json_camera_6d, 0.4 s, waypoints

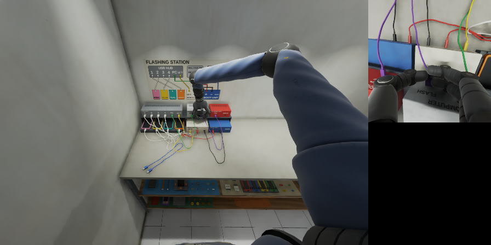R 146 -42 1030, 18 70 69, -98 16 9, 1, tips 0 -15 160, 15 3 157, -15 14 160. Base. Camera 761, 0 -76 -65
{"arm": {"position": [0.146, -0.042, 1.030], "rotation": [0.050, 0.693, -0.719, -0.983, 0.161, 0.086], "gripper": 0.001, "thumb": [0.000, -0.015, 0.160], "index": [0.015, 0.003, 0.157], "middle": [-0.015, 0.014, 0.160]}, "base": [0.000, 0.000, 0.000]}

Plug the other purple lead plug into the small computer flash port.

{"arm": {"position": [0.145, -0.048, 1.036], "rotation": [0.050, 0.694, -0.718, -0.984, 0.159, 0.085], "gripper": 0.000, "thumb": [0.000, -0.005, 0.154], "index": [0.015, 0.000, 0.156], "middle": [-0.015, 0.004, 0.156]}, "base": [0.000, 0.000, 0.000]}
